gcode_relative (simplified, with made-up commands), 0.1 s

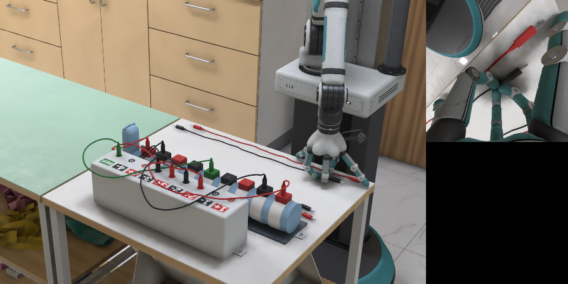R 404 209 0, 1 0 -100, 99 -12 1, 3, tips 0 -9 133, 112 -36 129, 6 8 134, -7 8 134, -113 -37 129. Base. Camera 1972 957 1006, -72 -52 -46, -59 81 1

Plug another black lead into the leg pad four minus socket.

G91 G1 X0.0 Y0.0 Z0.0 A0.0 B0.0 C0.0 S0.0
M100 (thumb) 0.0 1.6 -0.1
M100 (middle) -0.8 -1.7 0.9
M100 (ring) 0.8 -1.4 0.9
